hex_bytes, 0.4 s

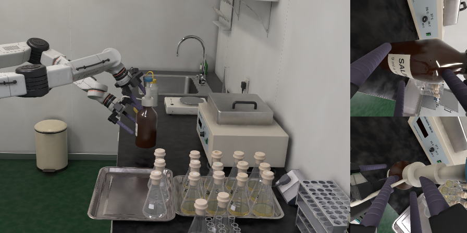R -114 602 1879, 56 80 22, 75 -60 29, 59. L -124 711 1898, 82 51 -25, 49 -86 -14, 104. Camera 1643, 2 33 94, 100 -5 0

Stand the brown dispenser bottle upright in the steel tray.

7FE8317C08008008009B17FF8377DA80080080046A
